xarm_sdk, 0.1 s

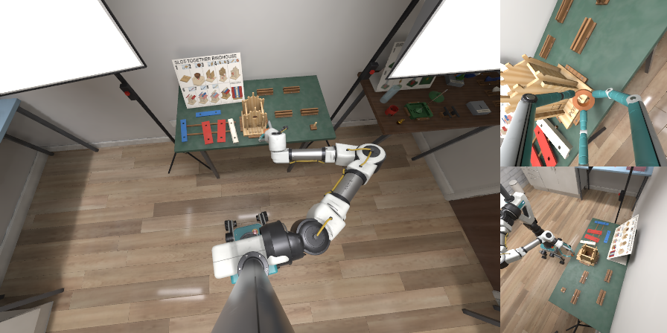R 639 -244 93, 65 -8 -76, -75 9 -65, 40, tips 0 -26 199, 22 14 199, -24 14 199. Base. Camera 98 -20 998, 35 -7 -93, -21 -98 0
arm.set_servo_cartesian([638.6, -243.8, 92.6, -139.2, -0.1, -96.8])
arm.set_gripper_position(196)
arm.move_thumb(0.0, -26.1, 198.7)
arm.move_index(22.2, 13.6, 198.9)
arm.move_middle(-24.0, 13.7, 199.2)
base.move(0.0, 0.0, 0.0)

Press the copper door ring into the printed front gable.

arm.set_servo_cartesian([645.4, -227.5, 100.9, -126.8, 0.0, -96.9])
arm.set_gripper_position(126)
arm.move_thumb(0.0, -16.2, 196.2)
arm.move_index(7.8, 6.0, 194.2)
arm.move_middle(-9.7, 5.4, 195.4)
